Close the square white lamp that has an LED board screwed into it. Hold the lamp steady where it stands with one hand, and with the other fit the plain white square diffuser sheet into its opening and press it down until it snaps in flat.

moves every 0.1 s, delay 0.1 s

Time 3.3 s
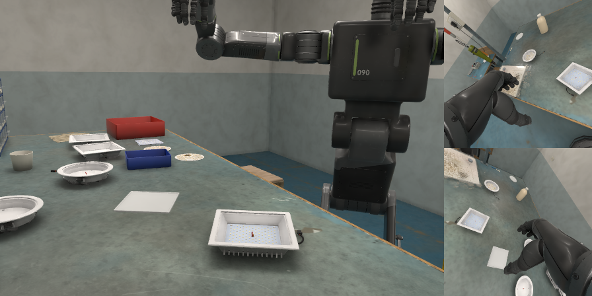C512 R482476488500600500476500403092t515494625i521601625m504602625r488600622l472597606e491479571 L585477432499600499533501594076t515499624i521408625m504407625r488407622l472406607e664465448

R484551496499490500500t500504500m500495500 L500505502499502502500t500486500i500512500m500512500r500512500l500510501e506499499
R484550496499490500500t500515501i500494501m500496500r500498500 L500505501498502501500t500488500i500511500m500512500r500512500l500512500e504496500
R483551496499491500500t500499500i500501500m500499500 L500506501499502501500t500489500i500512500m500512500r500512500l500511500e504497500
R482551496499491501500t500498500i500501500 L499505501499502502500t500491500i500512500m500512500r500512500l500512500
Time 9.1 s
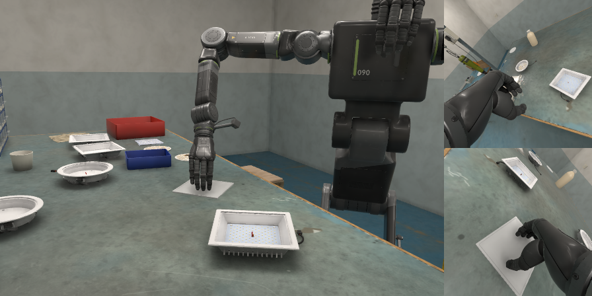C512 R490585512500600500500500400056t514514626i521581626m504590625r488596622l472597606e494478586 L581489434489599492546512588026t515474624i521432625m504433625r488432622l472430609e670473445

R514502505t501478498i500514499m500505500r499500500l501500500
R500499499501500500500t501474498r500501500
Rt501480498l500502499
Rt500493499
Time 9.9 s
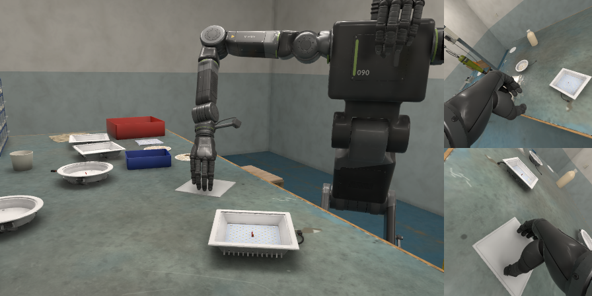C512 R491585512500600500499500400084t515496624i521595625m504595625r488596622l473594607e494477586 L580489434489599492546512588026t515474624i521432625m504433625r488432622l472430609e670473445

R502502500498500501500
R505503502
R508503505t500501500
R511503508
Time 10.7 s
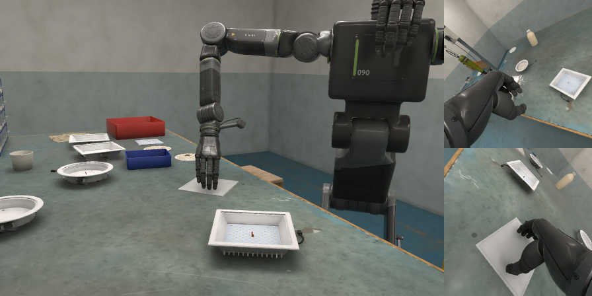C512 R496585517499600498499498400081t513499624i521595625m504595625r488596622l473594607e494472584 L580489434489599492546512588026t515474624i521432625m504433625r488432622l472430609e670473445

R530502521499508499500t505500501
R534503525499510499500
R537503527499511500500t506500500
R540503531500511500500
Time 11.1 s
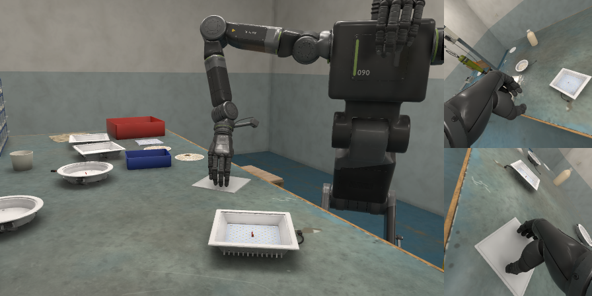C512 R509585526499600498487498401081t513498625i521595625m504595625r488596622l473594607e494468581 L580489434489599492546512588026t515474624i521432625m504433625r488432622l472430609e670473445

R541503531500512500500t506500500
R537503528499511500500t506500500
R532503524499509499500
R524503519499507499500
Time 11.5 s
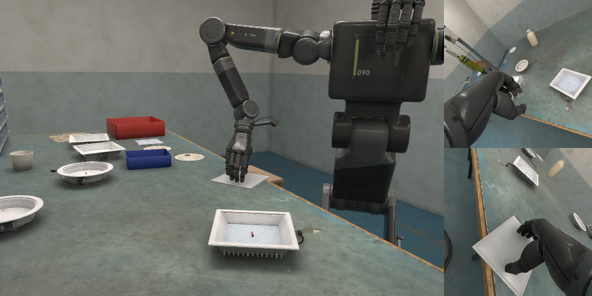C512 R522585536499600499474498403081t515499624i521595625m504595625r488596622l473594607e494471582 L580489434489599492546512588026t515474624i521432625m504433625r488432622l472430609e670473445

R518503513499505500500
R511503508
Rt503498500
R502503502500501500500
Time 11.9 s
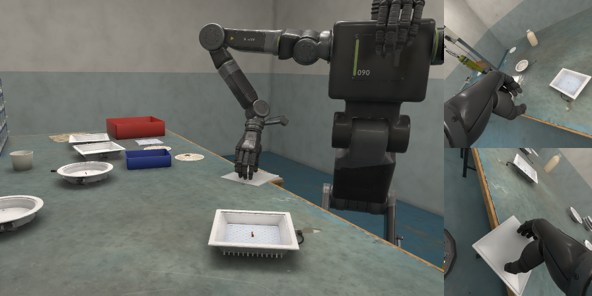C512 R527585540499600498469498405081t517499624i521595625m504595625r488596622l473594607e494474583 L580489434489599492546512588026t515474624i521432625m504433625r488432622l472430609e670473445

Rt501498500
hold
hold
R504497505497500500500t499505500i500493500m500494500r500495500l500494502
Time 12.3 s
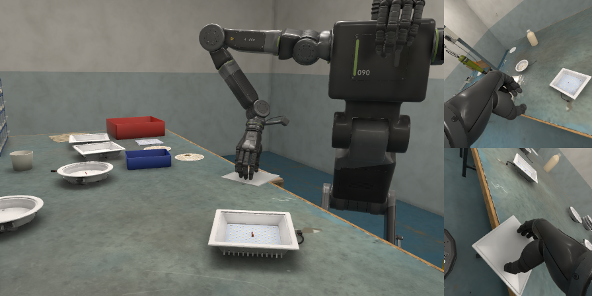C512 R527585540499600498468498405081t517499625i521595625m504595625r488596622l473594607e494474583 L580489434489599492546512588026t515474624i521432625m504433625r488432622l472430609e670473445

R507491510494501501500t498511500i500488500m500489500r500489500l500488502
R510487513488501503500t498512500i500487500m500488500r500488500l500487501
R511487514484501504500t499511500i500487500m500488500r500488500l500491500
R512490515481502504500t500510500i500488500m500488500r500488500l499491499
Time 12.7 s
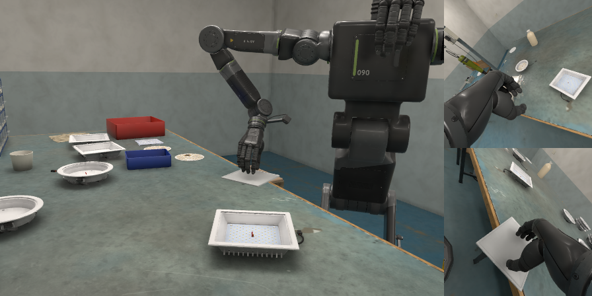C512 R530581545495598481467481407053t515512625i521579625m504581625r488582622l473579609e494476584 L580489434489599492546512588026t515474624i521432625m504433625r488432622l472430609e670473445

R513493517481502503500t500510500i500488500m500488500r500488500l500490500
R513496518481502503500t500509500i500493500m500489500r500488500l500496500
R513499518480501504500t500510500i500495500m500495500r500495500l500496500
R514501518480501505500t500503500i500497500m500496500r500496500
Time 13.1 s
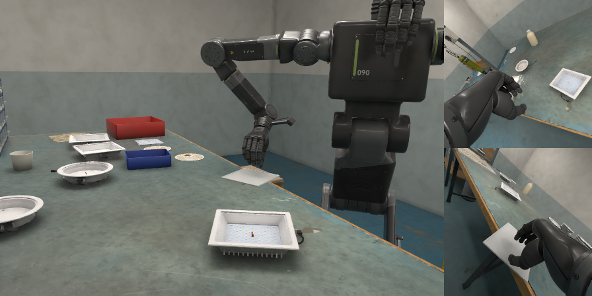C512 R534579550490591459467458415033t515522625i521570625m504569625r488570622l473573609e496488590 L580489434489599492546512588026t515474624i521432625m504433625r488432622l472430609e670473445

R514503519481502504500t500504500
R514505518481502504500t500509498i500495499m500496499
R513508516481502504500t502528491i500486496m500492498
R510513512481502504500t499500500i500501500m499500500
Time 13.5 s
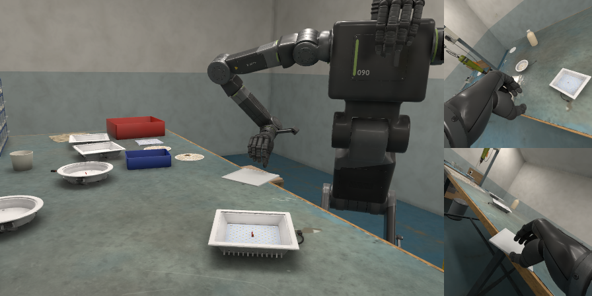C512 R539581557484576437468435431016t516533623i521563624m504565624r488568622l472570609e503504600 L580489434489599492546512588026t515474624i521432625m504433625r488432622l472430609e670473445

R506517508482502504500t499493502i500504501m500502501
R503518502487501503500t499485504
R500516499493501501500i500503501
R499510497m500501500
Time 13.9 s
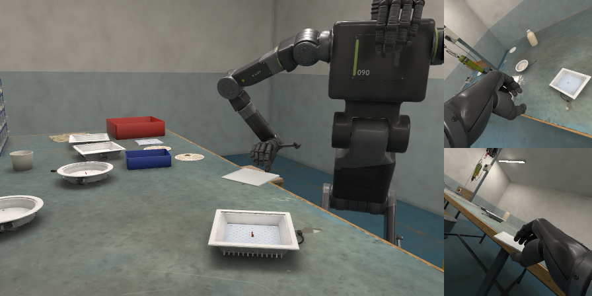C512 R541587558480561424470422445025t515527624i521567625m504567625r488568622l472570609e511516604 L581489434489599492546512588026t515474624i521432625m504433625r488432622l472430609e670473445

R500504498500500500500
hold
hold
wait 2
R500499499
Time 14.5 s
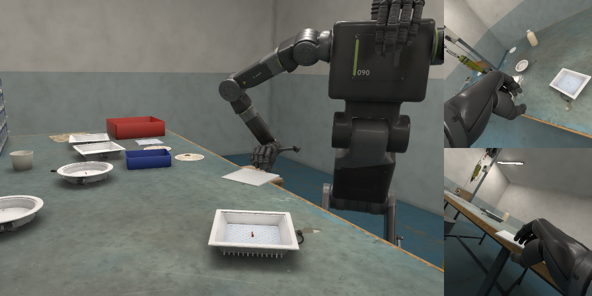C512 R541588558480561423470422445026t515526624i521568625m504568625r488568622l472570609e512517604 L580489434489599492546512588026t515474624i521432625m504433625r488432622l472430609e670473445

R499500498
hold
hold
hold
R496499493
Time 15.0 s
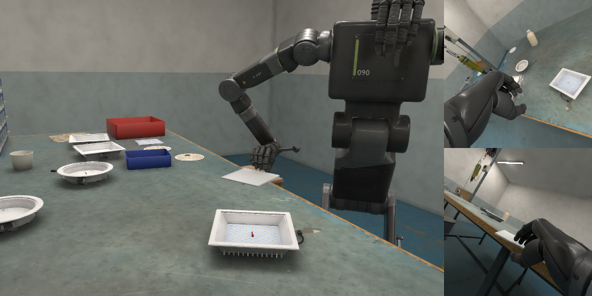C512 R540589558480561423470422445026t515526624i521568625m504568625r488568622l472570609e512517604 L580489434489599492546512588026t515474624i521432625m504433625r488432622l472430609e670473445

R490499486t500502500i500497500m500497500r500497500l500497500
R487499481t500505500i500495500m500495500r500495500l500495500
R488499482i500495500r500495500l500495500
R492499488t500504500i500494500m500495500r500495500l500495500
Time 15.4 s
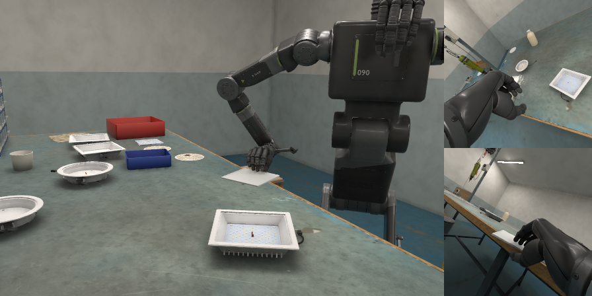C512 R536589552480561423470422445018t515530624i521564626m504564625r488564622l472566609e509516602 L580489434489599492546512588026t515474624i521432625m504433625r488432622l472430609e670473445

R497499495t500504500i500494500m500495500r500495500l500495500
Ri500494500m500495500r500495500l500495500
Rt500504500i500494500m500501500r500495500l500495500
Rt500499500i500494500m500501499r500499500l500495500
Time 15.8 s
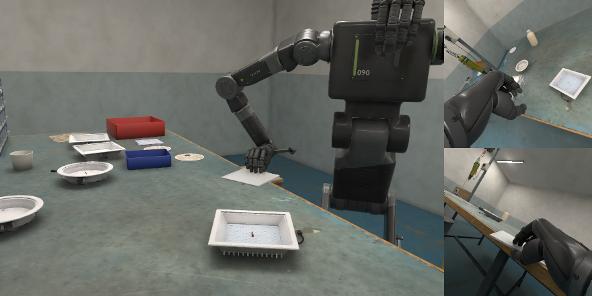C512 R535588551480561423470422446012t515532625i521557626m504561626r487560622l472560609e509515601 L581489434489599492546512588026t515474624i521432625m504433625r488432622l472430609e670473445

R501500499500500500500t500502499i500498499m500498499r500498499l501494500
Rt501509497i500495498m500495499r500497499
R500494498t502518494i499492496m500493498r500497499 L499504499499501501500
R498482497t502521493i499489496m500493498r500496499l500499500 L497510501498503502500
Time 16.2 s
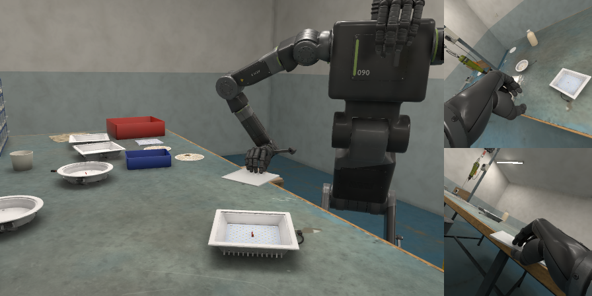C512 R535588550480561423470421446009t515533624i521556625m504560625r487559622l473554609e509515601 L580489434489599491547513588026t515474624i521432625m504433625r488432622l472430609e670473445

R496467494i499490496 L495519502497506504500
R494455490t501515495m500493497r501496499 L492527502496509506500
R491447486i499488495r501496499 L490532502495510506500
R490445484500499500500i499487495r500498499l500499500 L489533503494511507500
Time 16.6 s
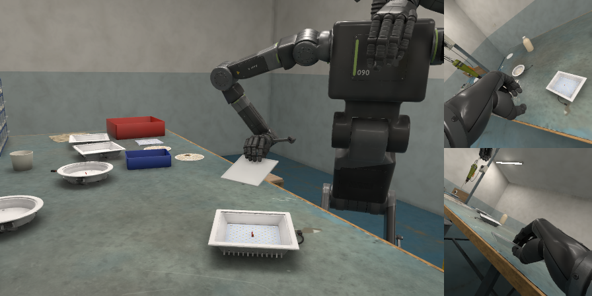C512 R532572547480561424470422445000t516540622i521556625m504556624r488555621l472554609e501502597 L577499435482597487554521581026t515474624i521432625m504433625r488432622l472430609e673481445

R489449477500497500500 L489533504494511507500
R488456467500494500500i500486494r500499500 L490534504494511507500
R489465457500492500500 L490534504494511507500e511527503
R492474451501491500500 L490533503495511507500e510526504
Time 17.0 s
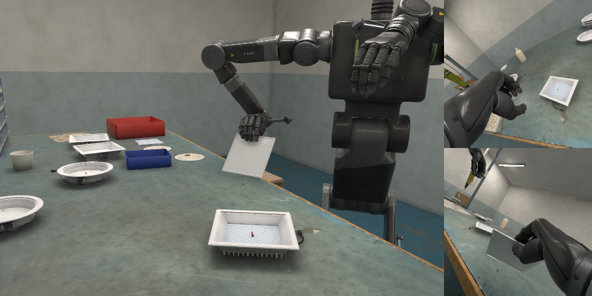C512 R527554535485562423474422443000t516541622i522555625m504555624r488555621l472554610e494483587 L571513437470594483564533570026t515474624i521432625m504433625r488432622l472430609e678493445

R493481447501491500500l501498499 L490533503495511507500e510526505
R494487444501491499500 L489533504494510507500
R495491443501492499500 L489533504494510507500
R495493444501492500500 L489533504494511507500
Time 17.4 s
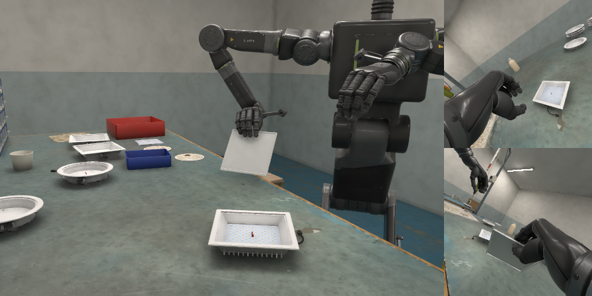C512 R525549513496564423480424438000t516541622i522555625m504555623r488554621l473553609e493473582 L566526439459589481569544557026t515474624i521432625m504433625r488432622l472430609e681504448

R495494444501491500500 L490534504494511507500
R495495443501491500500t499510497m500498500r500499500 L490533503495511508500
R495495443501492499500 L489533503495511508500
R495495443501492499500 L489533503494510507500e500526512
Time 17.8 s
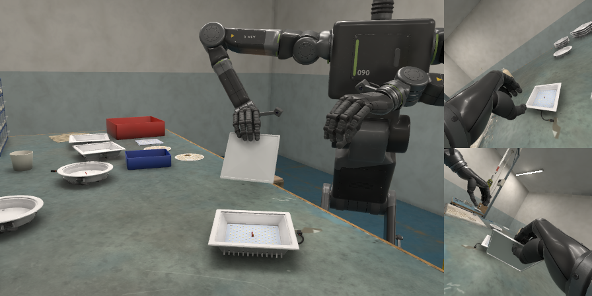C512 R523547490505565424488425435000t516540623i522555625m504555624r488554621l473553609e494477584 L561539440448583481572555542026t515474624i521432625m504433625r488432622l472430609e683516452

R495494443501491500500 L489533503494510507500
R495494443501491500500t499512496i498486495m501497499r500498499 L489532503494510507500
R495495443501492500500 L489532502494511507500
R495496442501492499500e507559483 L488533502494511507500
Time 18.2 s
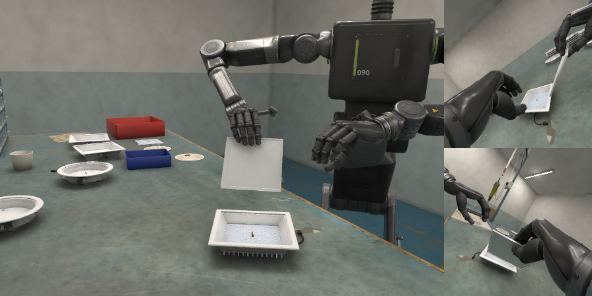C512 R521545468515566426496426433000t516540623i521554626m504554624r488553621l473553609e495495584 L556552441438576483572564526026t515474624i521432625m504433625r488432622l472430609e682526458

R495497444501492499500 L488532501495510507500
R495499449501493500500 L489528501496508506500
R496501453501494500500 L490527501497506504500
R497504451500496500500e499509452 L488529501498504503500
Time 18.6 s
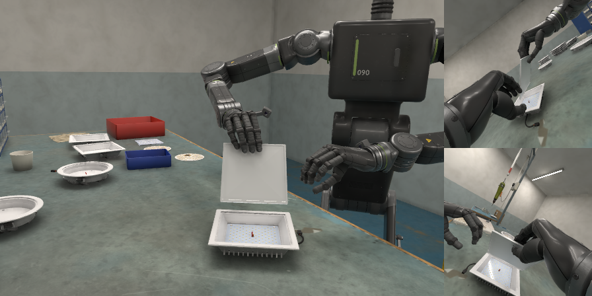C512 R519545447523567429502427431000t516539623i521554626m505554624r488553621l473553609e496508570 L550564442430570486569571514026t515474624i521432625m504433625r488432622l472430609e676536465

R497508448500497500500e502509448 L485532501
R498512457e505509455 L486527500
R499511470 L490519500
R501509484 L495510500
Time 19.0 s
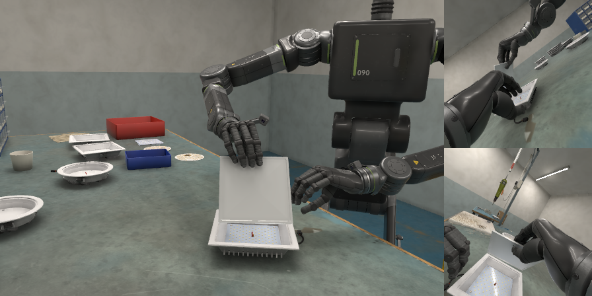C512 R518549430525567430504427431000t516539623i521554626m505554624r488553621l473553609e497511553 L545576441429569487568572512026t515474624i521432625m504433625r488432622l472430609e667542472

R502505494 L499504501
hold
hold
hold
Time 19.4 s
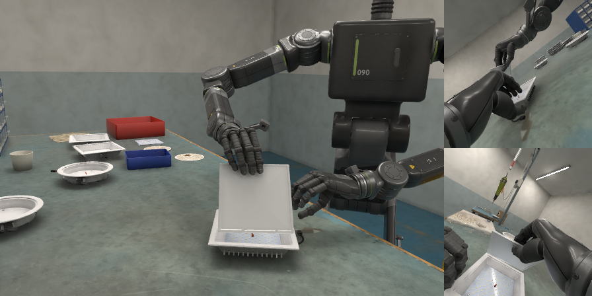C512 R518551428525567430504427431000t516539623i521554626m505554624r488553621l473553609e497512551 L544577442429569487568572512026t515474624i521432625m504433625r488432622l472430609e666542473

R501499500
hold
L500499500
R502498501 L500498500
hold
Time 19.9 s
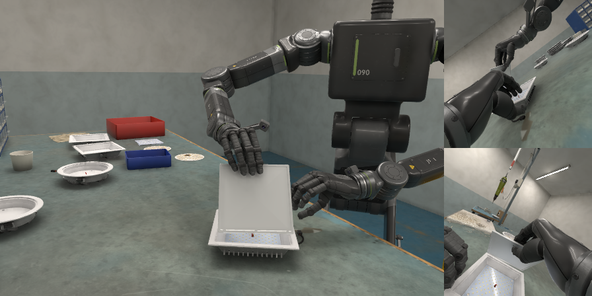C512 R518551428525567430504427431000t516539623i521554626m505554624r488553621l473553609e497512551 L544577441429569487568572512026t515474624i521432625m504433625r488432622l472430609e666542473

hold
hold
Ri499486493m500498499 L501502500
L501508500
L500510501
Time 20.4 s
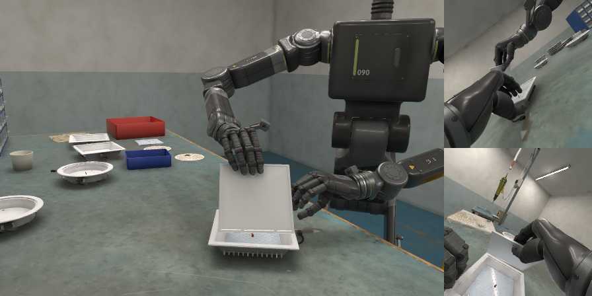C512 R518551428525567430504427431000t516539623i523553625m505554624r488553621l473553609e497512551 L544579441429569487568572512026t515474624i521432625m504433625r488432622l472430609e665542474

hold
hold
hold
L502499500
L502501500
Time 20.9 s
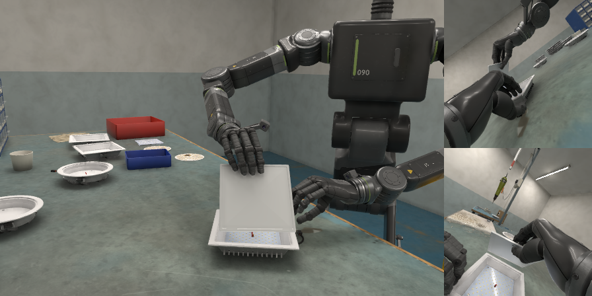C512 R518551428525567430504427431000t516539623i523553625m505554624r488553621l473553609e497512551 L544580441429569487568572512026t515474624i521432625m504433625r488432622l472430609e664543474

L501502500
L501502501
hold
L501500501
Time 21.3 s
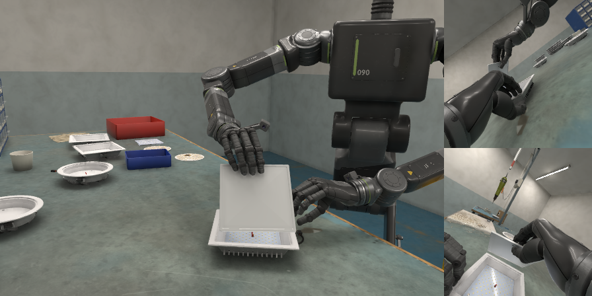C512 R518551428525567430504427431000t516539623i523553625m505554624r488553621l473553609e497512551 L544581441429569487568572512027t515474624i521432625m504432626r488432622l472430609e664543475

hold
hold
R502509500499504500500t499512496i497488495m500499500r501498499
R502519501499508500500t499510497i497489496 L501500501
R502523507500507500500t499509497i497490496m499500500
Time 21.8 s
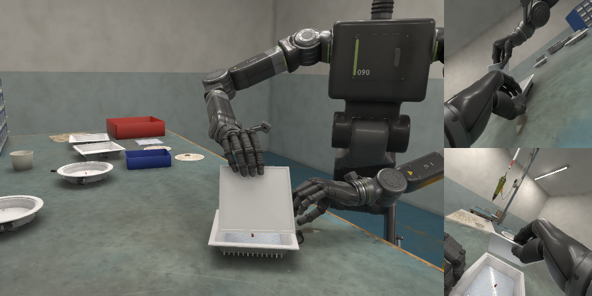C512 R518555428522567429500427432000t515539624i522553625m505554625r488553621l473553609e500519552 L544581441429569487568572512027t515474624i521432625m504432625r488432622l472430609e664543475

R501518511t499508497r500499499
R502516512t500508497i499490496l500501500 L501500500
R503516511i500491496r499500500 Lm500502499
R503516510t501508498i500492497r500501500
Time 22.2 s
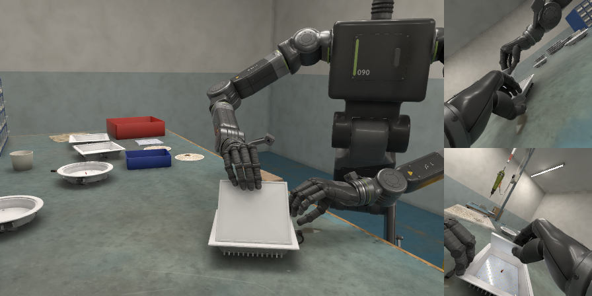C512 R519562433520567428498427432001t514537624i520552625m504554624r488553620l473553609e503524556 L544581441429569487568572512027t515474624i521432625m504431626r488432622l472430609e664543475

R502516509501500500500t501506498i500494498
R501517508503500500500t500502499i500498499r501500500 Li500501500
R501516506506500500500t500501500i500501500 Lm500503500
R500511502509500499500t500500499i499502500m500502500r500501500l500501500
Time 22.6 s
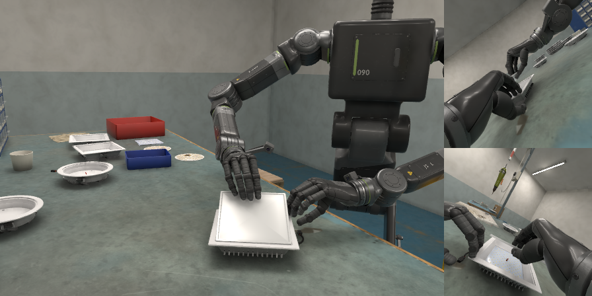C512 R519569436520569430498429429005t514534624i521553625m504555625r489554621l473553609e503525558 L544581441429569487568572512027t515474624i521432625m504431625r488432622l472430609e664543475

R499506499510500499500t500502499i499501500m500501500r499500500
R499504501511500499500t500503499i500501500r500501500 Lm500503499
R501504505512500499500t501501499i500504500m500503500r500503500l500504500
R502504510t501496499i500514500m500510500r500510500l499512500
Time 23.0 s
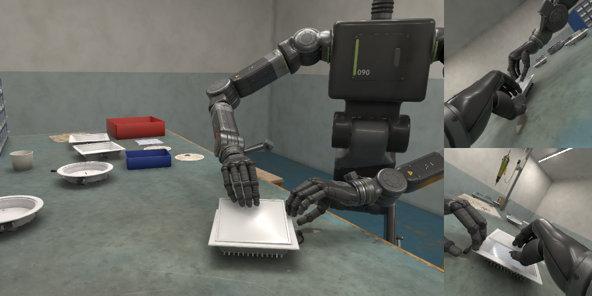C512 R518572437521578441497440420013t513529625i520555625m503559625r488558621l473555609e501521556 L544581441429569487568572512027t515474624i521432626m504432626r488432622l472430609e664543475

R503503513504500500500t502496499i500513500m501510500r500511500l500510500
R502500514t502496499i501509500m501509500r500510500l500509500 Lm500503499
R502499511t501498500i501502500m500502500r500503500l500506500
R502499504t500501500m500499500
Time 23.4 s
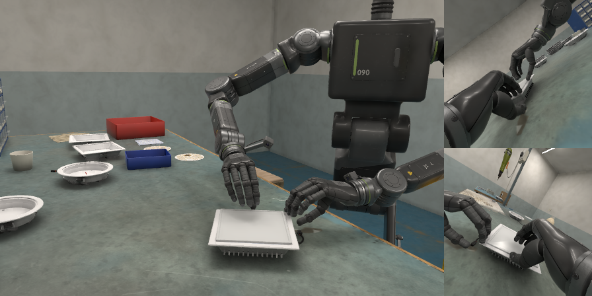C512 R519573442521580444497443418028t515525624i521567625m504569625r488569621l473567609e501521560 L544581441429569487568572512026t515474624i521433625m504432625r488432622l472430609e664543475

R501500496
R501499491 L501500500
R500499491m500499500
R501498494 Lm500503499
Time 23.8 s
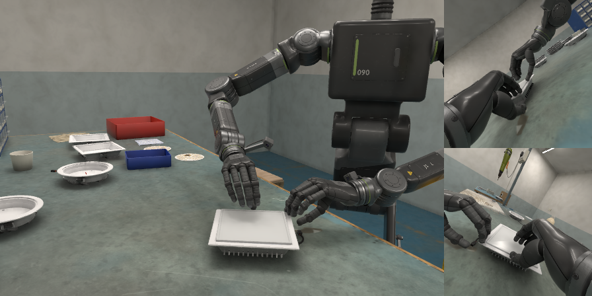C512 R519573439521580444497443418025t515526624i521566625m504567625r488568621l473569609e501521558 L544581441429569487568572512026t515474624i521433625m504432625r488432622l472430609e664543475

R501496497t500502500i500499500m500498500r500498500l500497500
R501491497501501501500t500507500i500493500m500493500r500493500l500492500
R501486493503502502500t500504500i500496500m500498500r500495500l500495500
R502488484507504505500t500504499i500498500m500499500r500495500l500496500
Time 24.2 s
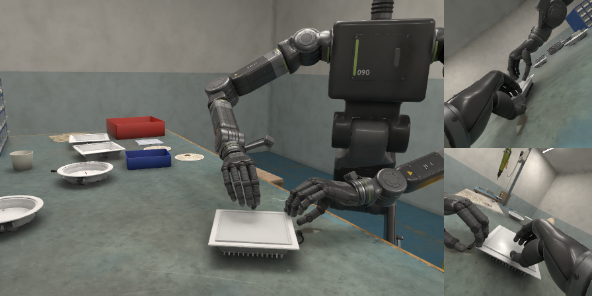C512 R518571437519581445497444417016t515531624i521562625m504562625r488562621l472563609e501521557 L544581441429569487568572512026t515474624i521433625m504432625r488432622l472430609e664543475

R502492475511506509500t500500501i500499500m500498500r500499500
R501498470514507510500t500502500i500496500m500495500r500496500l500496500
R500501469514508510500e520519464 Lm501503500
R500503475511507509500t500505500i500496500m500495500r500496500
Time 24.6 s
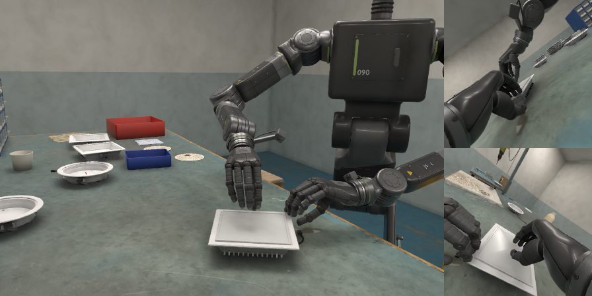C512 R518570427505591459495459409012t515532624i521559625m504559625r488559621l472560609e507528546 L544581441429569487568572512026t515474624i521433625m504432625r488432622l472430609e664543475

R501504484508505507500i500497500 Li501500499
R500502492504503504500t500504500m500498500
Rt500503499i500498500m500499500
Rt500501500i500499500 Li499500501
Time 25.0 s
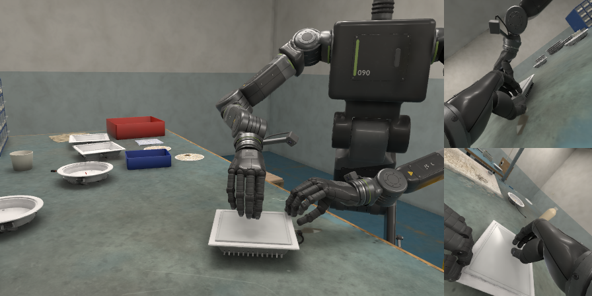C512 R517572422497594466493466406004t515537624i521556625m504556625r488557621l472559609e511531539 L544581441429569487568572512026t515474624i522433625m505432626r488432622l472430609e664544475

L501500501m499504499
Ri500501500
R501502500
R501510500 Lm500503499
R501515500
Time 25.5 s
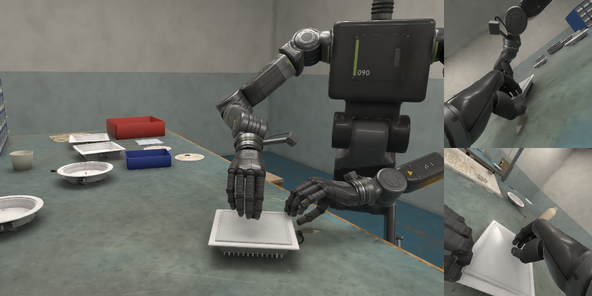C512 R517573422497594465493465407004t515537624i521556625m504556625r488557621l472559609e511531539 L544581441429569487568572512026t515474624i521433626m504433625r488432622l472430609e664544475

R501516500
R501514502
R501516503
R501516502t499494502
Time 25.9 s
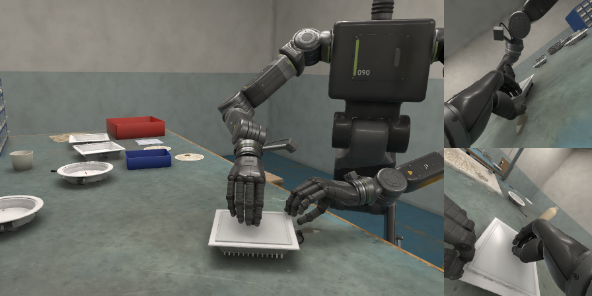C512 R518576423497593464493464407000t515543622i521557625m504556625r488557621l472559609e512532540 L544581442429569487568572512026t515474624i521433626m504433625r488432622l472430609e664544475

R501516502t499491503
R501517501t499488504i500499500
R500517501t500485505 L500501498m501501499
R500517500t500483505
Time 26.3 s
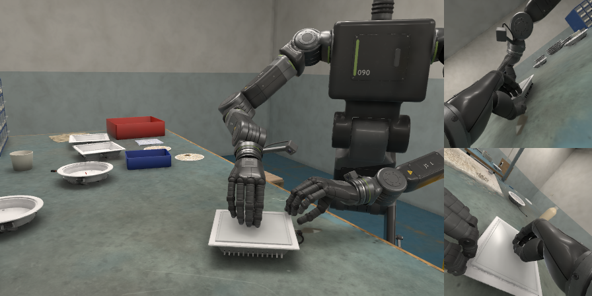C512 R518577423497593464493463407000t515546621i521558626m504556625r488557621l472559609e513533540 L544581442429569487568572512026t515474624i521433626m504433625r488432622l472430609e664544475

R500517500t500481506
Rt500479506 Lm500501500
Rt500478506
Rt500476506
R501516500t500475506 L500502498m500500501
R501508501t500473505
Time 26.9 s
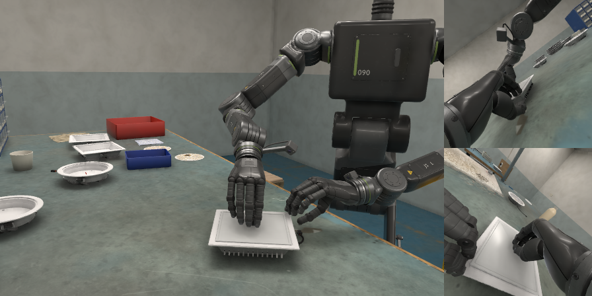C512 R518576423497593463493463407000t515545622i521557626m504556625r488557621l472559609e513533540 L544581442429569487568572512026t515474624i521433626m504434625r488432622l472430609e664544475

R501497504t500469505i500502500m500503500r500503500l500503500 L500500498
R501483509t501462503i500508500m500509500r500508500l500508500 L500493498m499500500
R502470516t501458500i500514500m500514500r500514500l499513501 L503482500t500502500i500497500m499498500r500498500l500498500
R503462524t501467495i500517500m500517500r500515500l499516501 L508465502t500508500i500492500m499492500r500492500l500492500
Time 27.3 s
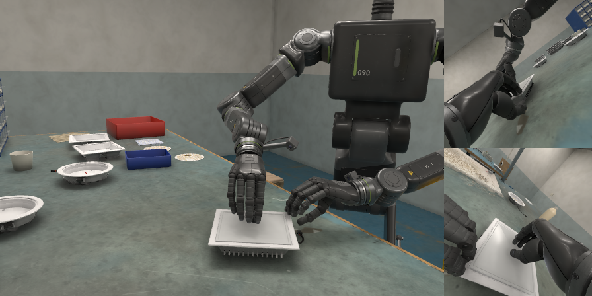C512 R518572425497594465492465407029t516517627i521561625m504561625r488562621l472564609e510531543 L544580441429569487568572512026t515474624i521433626m504433626r488432622l472430609e665543473

R503459530t499494497i500518500m500518500r500516501l500515500 L517455504t500513500i500487500m500486500r500487500l500487500
R504465532t499504499i500518500m500518500r500518500l500518499 L529452506t500517500i500483500m500483500r500485500l500483500
R504472528t501504501i500518500m500518500r500518500l501517498 L536456508t500518500i500482500m501482500r500483500l500484498
R503481521t502494501i500518500m500518500r500519500l500517496 L535464507500500500500t500519500i500482500m500482500r500482500l501487497
